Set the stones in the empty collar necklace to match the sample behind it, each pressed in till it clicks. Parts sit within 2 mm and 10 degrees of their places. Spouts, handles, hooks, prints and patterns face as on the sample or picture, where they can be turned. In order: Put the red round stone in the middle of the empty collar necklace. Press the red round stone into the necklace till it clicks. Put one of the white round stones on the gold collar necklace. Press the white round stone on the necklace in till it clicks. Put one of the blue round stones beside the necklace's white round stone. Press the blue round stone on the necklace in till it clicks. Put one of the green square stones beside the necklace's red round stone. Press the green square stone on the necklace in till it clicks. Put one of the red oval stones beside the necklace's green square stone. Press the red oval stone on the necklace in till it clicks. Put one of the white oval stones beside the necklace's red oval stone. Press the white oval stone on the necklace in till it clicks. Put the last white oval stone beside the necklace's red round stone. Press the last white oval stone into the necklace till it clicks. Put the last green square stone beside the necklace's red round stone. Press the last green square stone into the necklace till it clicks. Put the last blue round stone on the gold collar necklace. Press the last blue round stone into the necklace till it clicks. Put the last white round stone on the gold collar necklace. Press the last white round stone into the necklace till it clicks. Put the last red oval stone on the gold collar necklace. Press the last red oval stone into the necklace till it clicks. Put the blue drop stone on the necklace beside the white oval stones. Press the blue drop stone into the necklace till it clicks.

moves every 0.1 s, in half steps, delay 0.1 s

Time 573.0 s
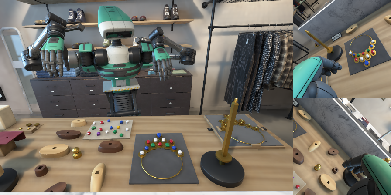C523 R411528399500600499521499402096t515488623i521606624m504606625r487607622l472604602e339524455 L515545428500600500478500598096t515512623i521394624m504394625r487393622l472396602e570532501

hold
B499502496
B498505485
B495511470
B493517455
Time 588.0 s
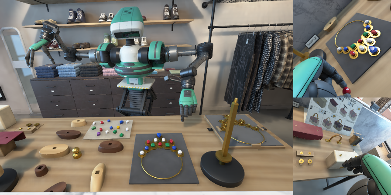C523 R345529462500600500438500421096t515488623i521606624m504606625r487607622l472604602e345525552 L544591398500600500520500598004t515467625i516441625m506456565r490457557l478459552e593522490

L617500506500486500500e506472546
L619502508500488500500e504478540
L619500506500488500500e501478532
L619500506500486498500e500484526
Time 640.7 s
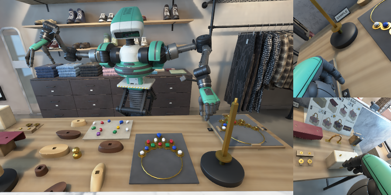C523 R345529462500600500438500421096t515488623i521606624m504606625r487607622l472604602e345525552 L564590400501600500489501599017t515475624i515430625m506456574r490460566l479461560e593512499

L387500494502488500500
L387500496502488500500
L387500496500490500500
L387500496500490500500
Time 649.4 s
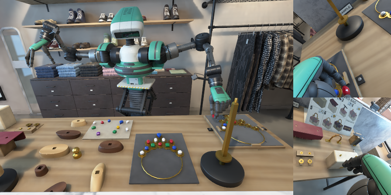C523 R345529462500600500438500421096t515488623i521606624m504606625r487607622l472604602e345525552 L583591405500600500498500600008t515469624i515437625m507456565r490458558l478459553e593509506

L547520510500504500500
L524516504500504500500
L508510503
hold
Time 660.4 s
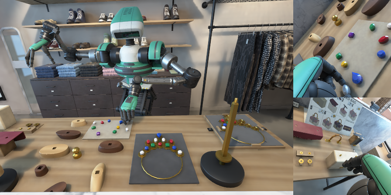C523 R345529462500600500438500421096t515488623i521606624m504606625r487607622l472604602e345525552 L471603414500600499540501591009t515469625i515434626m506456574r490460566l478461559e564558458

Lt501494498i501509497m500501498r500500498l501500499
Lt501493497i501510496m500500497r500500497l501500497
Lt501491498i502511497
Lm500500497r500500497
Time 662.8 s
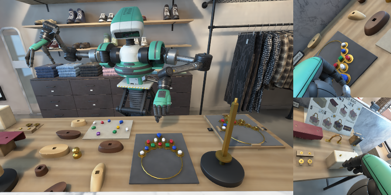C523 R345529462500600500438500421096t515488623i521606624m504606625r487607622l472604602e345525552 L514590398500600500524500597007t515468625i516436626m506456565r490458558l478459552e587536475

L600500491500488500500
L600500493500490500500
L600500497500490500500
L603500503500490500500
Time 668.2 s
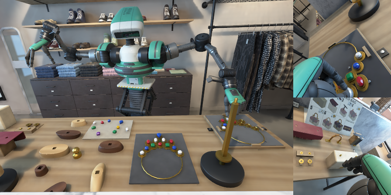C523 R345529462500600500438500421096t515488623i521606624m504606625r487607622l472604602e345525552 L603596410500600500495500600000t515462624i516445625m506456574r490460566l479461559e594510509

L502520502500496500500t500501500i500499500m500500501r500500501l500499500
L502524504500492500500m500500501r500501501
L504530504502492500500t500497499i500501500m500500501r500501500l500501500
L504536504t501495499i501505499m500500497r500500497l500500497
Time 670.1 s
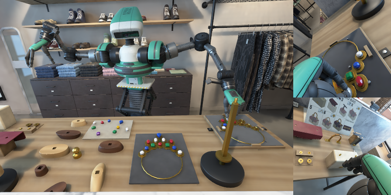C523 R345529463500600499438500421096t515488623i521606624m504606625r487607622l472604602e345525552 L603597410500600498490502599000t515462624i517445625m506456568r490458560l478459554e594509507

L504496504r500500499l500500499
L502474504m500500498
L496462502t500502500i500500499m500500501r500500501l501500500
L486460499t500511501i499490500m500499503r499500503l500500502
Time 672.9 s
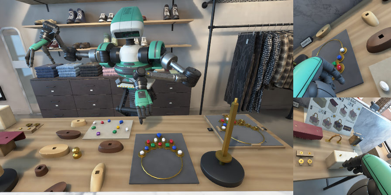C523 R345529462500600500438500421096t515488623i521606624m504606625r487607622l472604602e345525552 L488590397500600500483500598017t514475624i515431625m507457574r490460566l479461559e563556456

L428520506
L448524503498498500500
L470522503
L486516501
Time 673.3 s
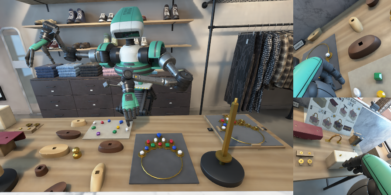C523 R345529462500600500438500421096t515488623i521606624m504606625r487607622l472604602e345525552 L474594398500600500481500598017t514475624i515431625m507457574r490460566l479461559e550560450

hold
hold
hold
L502508500500504500500
L500518498500506500500
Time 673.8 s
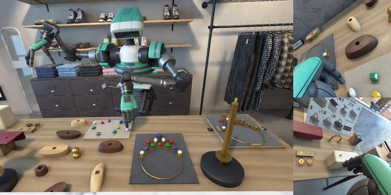C523 R345529462500600500438500421096t515488623i521606624m504606625r487607622l472604602e345525552 L473596398500600500481500598017t514475624i515431625m507457574r490460566l479461559e549561450

L500524498500506500500
L500526498500504500500
L500522500
L500518500
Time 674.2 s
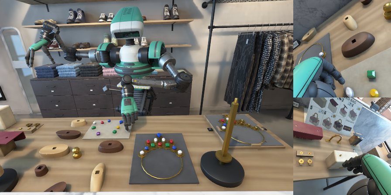C523 R345529462500600500438500421096t515488623i521606624m504606625r487607622l472604602e345525552 L473600398500600500485500599017t514475624i515431625m507457574r490460566l479461559e549562451

L500512500
L500508500
hold
hold
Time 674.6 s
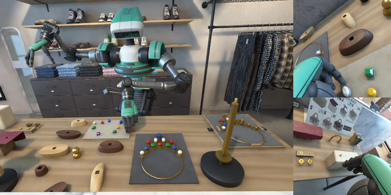C523 R345529462500600500438500421096t515488623i521606624m504606625r487607622l472604602e345525552 L473603398500600500485500599016t514475624i515431625m507457574r490460566l479461559e550563452

Lt501496500i500504500
hold
hold
L500504502t500496500i500505500
Li500506500
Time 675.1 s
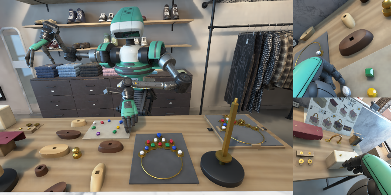C523 R345529462500600500438500421096t515488623i521606624m504606625r487607622l472604602e345525552 L473603397500600499485501599012t515472624i515432626m507457574r490460566l479461559e550563452

Lt500497500
Lt500497500i501508499
Lt500497500i501508499
Lt500499500i501506499
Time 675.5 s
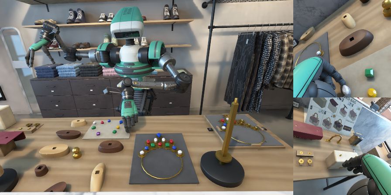C523 R345529462500600500438500421096t515488623i521606624m504606625r487607622l472604602e345525552 L473603397500600499485501599008t515469624i515434626m507457574r490460566l479461559e550563452

Lt500494498i501509497m500500498r500500498l500499498
Li501510497m500500497r500500497l501500497
Lt501492498i502510498
Lm500500497r500500497l501500497
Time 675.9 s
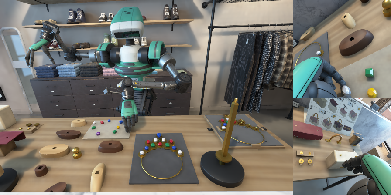C523 R345529462500600500438500421096t515488623i521606624m504606625r487607622l472604602e345525552 L473603397500600499485501599007t515469624i515436626m507456573r490460564l479461558e550563452

Lm500500497r500500497
Lt500492498m500500497l500500498
L500500502m500500497r500500497l500499498
L500490502
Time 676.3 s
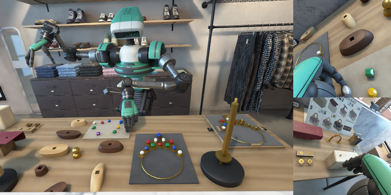C523 R346529462500600500438500421096t515488623i521606624m504606625r487607622l472604602e345525552 L473603397500600499485501599007t516469624i516437626m507456569r490460561l479461555e550563452

L500472502m500500497r500499498
L502450500m500500497l500499499
L514444499
L532450497500502500500m500499499r499499499l500499499
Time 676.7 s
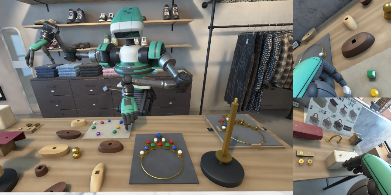C523 R345529462500600500438500421096t515488623i521606624m504606625r487607622l472604602e345525552 L473598398500600500485500599007t515469624i516437626m507456566r491460559l479460553e550562451

L556468497502504500500e551472512
L580484497502504500500
L598494497500504500500
L606498499500506500500
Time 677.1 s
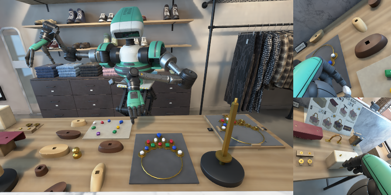C523 R345529462500600500438500421096t515488623i521606624m504606625r487607622l472604602e345525552 L483590397500600500487500599007t515469624i516437626m507455565r490459558l478459552e559557453

L610500498500506500500
L612500500500506500500
L613500502500506500500
L613500502t501493498r500499499
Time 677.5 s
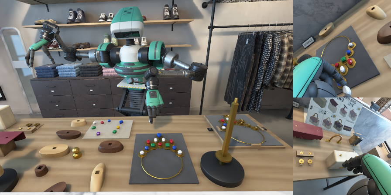C523 R345529462500600500438500421096t515488623i521606624m504606625r487607622l472604602e345525552 L506590397500600500491500600007t515469624i516437626m507455565r490459558l478459552e577548465

L613500504502504502500
L615500506500506502500
L617500508500506500500
L617500508500506500500e522414570
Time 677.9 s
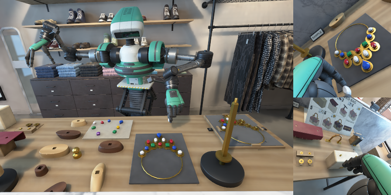C523 R345529462500600500438500421096t515488623i521606624m504606625r487607622l472604602e345525552 L529590398500600500495500600008t516469624i516437626m507455565r490458557l478459552e590531481

L615500510500504500500
L615498510500504500500
L617500512500506500500
L618500514500506500500
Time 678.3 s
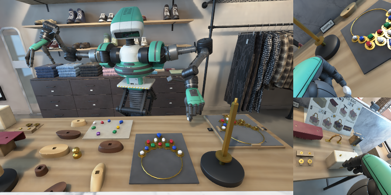C523 R345529462500600500438500421096t515488623i521606624m504606625r487607622l472604602e345525552 L552590400500600500499500600008t516469624i516437626m507455565r490458557l478459552e593515494

L618500516500506500500
L618500518
L618500518500504500500
L618500520498506500500
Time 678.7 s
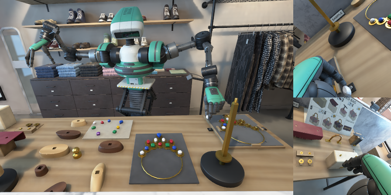C523 R345529462500600500438500421096t515488623i521606624m504606625r487607622l472604602e345525552 L576590403500600500503500600008t516469624i516437626m507455565r490458557l478459552e592506502

L616502520498508500500
L610506520500506500500
L594512518500506500500
L571518514
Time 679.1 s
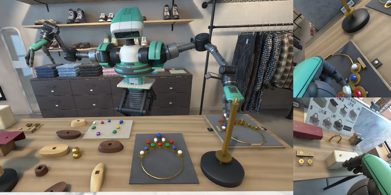C523 R346529462500600500438500421096t515488623i521606624m504606625r487607622l472604602e345525552 L600591407500600500507500600008t516469624i516437626m507455565r490458557l478459552e594510508

L547520510500504498500
L525516506
L510510503
Lt501492498i500508497
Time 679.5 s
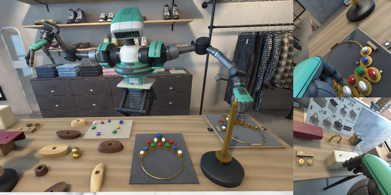C523 R346529462500600500438500421096t515488623i521606624m504606625r487607622l472604602e345525552 L611595409500600500509500600008t516469624i516437626m507455565r490458557l478459552e595515508

hold
hold
hold
L500498500500506500500
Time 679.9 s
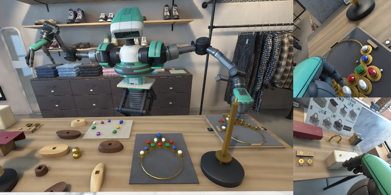C523 R345529462500600500438500421096t515488623i521606624m504606625r487607622l472604602e345525552 L611595409500600500509500600008t516469624i515437626m507455565r490458557l478459552e595516508

L500500502500514500500
L502504502500518500500
L500506502500516500500
L500510500500512500500
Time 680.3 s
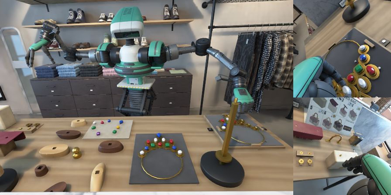C523 R345529462500600500438500421096t515488623i521606624m504606625r487607622l472604602e345525552 L612595410500600500517500599008t516469624i515437626m507455565r490458557l478459552e595517508

L500512500500508500500
L500514500500506500500
L500512502500502500500
L500508500
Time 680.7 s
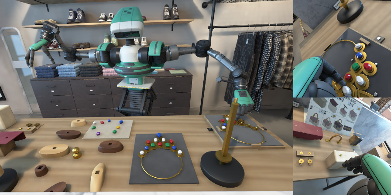C523 R345529462500600500438500421096t515488623i521606624m504606625r487607622l472604602e345525552 L612598410500600500523500597008t516469624i515437626m507455565r490458557l478459552e596520507

L500506500t500494499i501506499
Lt500498500i500502500
Lt500501500i500499500
Lt500501500i500499500
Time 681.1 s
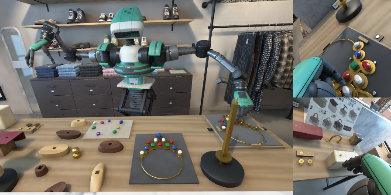C523 R345529462500600500438500421096t515488623i521606624m504606625r487607622l472604602e345525552 L612599410500600500523500597008t516470625i515437626m507455565r490458557l478459552e596520506

Lt500502500i500498500
Lt500502500i500498500
Lt500503500i500497500
Lm500500502r500500502l500500502
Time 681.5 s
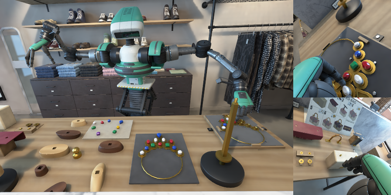C523 R345529462500600500438500421096t515488623i521606624m504606625r487607622l472604602e345525552 L612599410500600500523500597011t516472625i515435626m507455565r490458557l478459552e596520506

Lt499501500l500500503
Lm500503505r500502506l501502505
Lm499502505l501502504
Lm499500503r500500503l500501502
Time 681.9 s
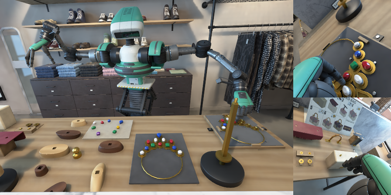C523 R345529462500600500438500421096t515488623i521606624m504606625r487607622l472604602e345525552 L612599410500600500523500597014t516474625i515433626m507456567r490458560l478459555e596520506

Lm500500502r500500502l500500502
Li500500499m500500502r500500502l500500502
Lm500500502r500500502
Lm500500502r500500502
Lm500499502
hold
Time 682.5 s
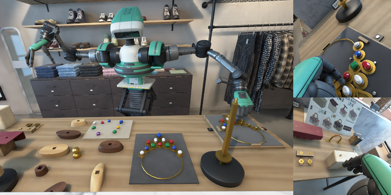C523 R345529462500600500438500421096t515488623i521606624m504606625r487607622l472604602e345525552 L612599410500600500523500597014t515474625i515432625m506457573r490459566l478461559e596520506

L500490500
L498482502t500496499i500502500m500500501
L498480502t499494499i500507500
L496484502t500494500i501511501
Li501509500
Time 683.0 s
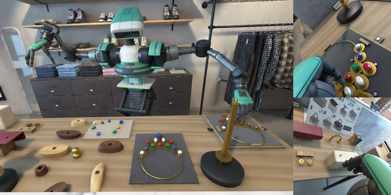C523 R345529462500600500438500421096t515488623i521606624m504606625r487607622l472604602e345525552 L611597410500600500523500597010t515471624i515434625m506457574r490459566l478461559e596519507

Lt500497501
Lt500496500
L502502500t500499499i500502499
L500508500t501494498i501507498m500500499r500500499l501500499
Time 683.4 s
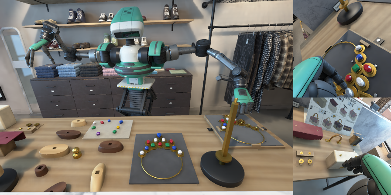C523 R345529462500600500438500421096t515488623i521606624m504606625r487607622l472604602e345525552 L611596410500600500523500597001t515466625i516443625m506457574r490459566l478461559e595519508

L500516502t500498500i500501500m500499500r500501500l501500500
L500520502500496500500t500493499i500504499m500500499r500500499l500500499
L502522504500492500500t500495499m500500497r500500497l500500498
L505528506502492500500
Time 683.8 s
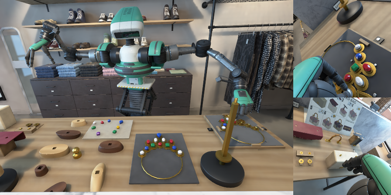C523 R345529462500600500438500421096t515488623i521606624m504606625r487607622l472604602e345525552 L611597410500600499522501597000t516462624i516446625m506456574r490460566l479461559e596519507

L508534503m500500497r500500497l501500497
L506536503504498500500m500500497r500500497
L504538504m500500497l501499498
Lm500500497r500500497l500500498
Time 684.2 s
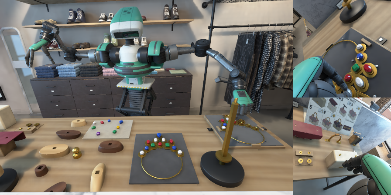C523 R344529462500600499438500421096t515488623i521606624m504606625r487607622l472604602e345525552 L611598410500600498518502598000t515463624i516446625m507456570r490460562l479461556e595519507

L505538508m500500497l500500498
Lm500500497r500499498l500499498
L507536509
L507536507m500499499
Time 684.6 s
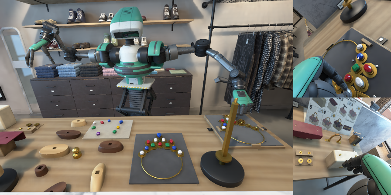C523 R344529462500600499438500421096t515488623i521606624m504606625r487607622l472604602e345525552 L611598410500600497518503598000t515463624i516445625m507456566r490460559l479460553e595519508

L507538505r500499499
hold
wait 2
L507528505
L507516505
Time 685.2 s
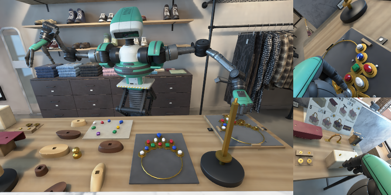C523 R344529462500600499438500421096t515488623i521606624m504606625r487607622l472604602e345525552 L611598410500600497518502598000t515462624i516445625m507455565r490458558l479459553e596519508

L507494505
L505472506
L498460502t500501500i500501499m500500502r500500502l500500502
L484460499t500508501i499492501m500499504r500502503l501501504
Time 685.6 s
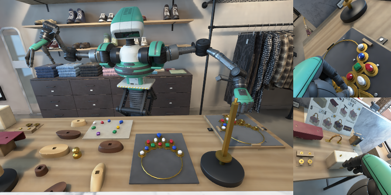C523 R346528461500600500438500421096t515488623i521606624m504606625r487607622l472604602e345525552 L612594411500600500518500598000t516459623i517447624m507455565r490458558l479459553e595518509

L463476493500502500500t500513501i499488501m500500505r500501506l500501503
L441490487i499489501
L416500483500504500500m499500502r500500504l500500502
L398500481500504500500m499500502
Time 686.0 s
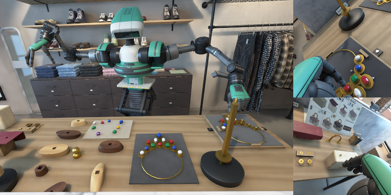C523 R345528462500600500438500421096t515488623i521606624m504606625r487607622l472604602e345525552 L603590409500600500519500598011t515471624i516436625m507455571r490460564l479460556e595515510

L386500480500504502500r500500502l500500502
L382498478500504502500
L380500480502504500500m500501501l500500501
L380500480500506500500
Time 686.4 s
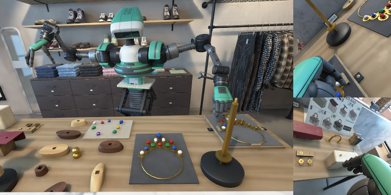C523 R345528462500600500438500421096t515488623i521606624m504606625r487607622l472604602e345525552 L580590404500600500522500597013t516473624i515434625m506455572r490460566l478460558e594511506

L382500482500506500500m500501501l500501501
L382500482m500501501
L384500484500504500500
L384500484500504502500m500500501
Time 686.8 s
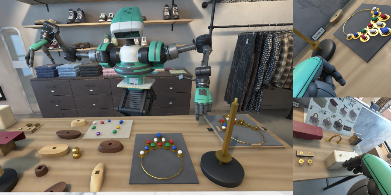C523 R345528462500600500438500421096t515488623i521606624m504606625r487607622l472604602e345525552 L556590401501600500526500597012t516473624i515434625m506456574r490460566l478461559e593511498

L384498486500504502500
L383500488500504500500
L385500488500506500500
L385500488500506500500
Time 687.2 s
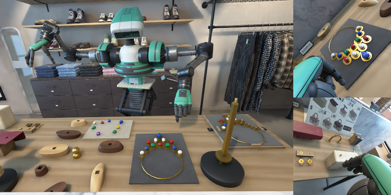C523 R346528462500600500438500421096t515488623i521606624m504606625r487607622l472604602e345525552 L532590398500600500529500596012t516473624i515434625m506456574r490460566l478461559e592522488

L385498490500506500500
L385498490e453576428
L385498492498504500500
L385498492498506500500
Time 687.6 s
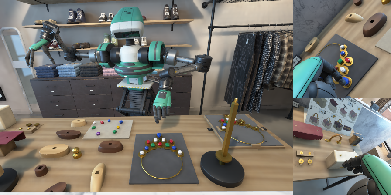C523 R346529462500600500438500421096t515488623i521606624m504606625r487607622l472604602e345525552 L509590396500600501531500595012t516473624i515434625m506456574r490460566l478461559e585539473

L385500494500506500500
L387500494500506500500
L387500496
L387500498500504500500
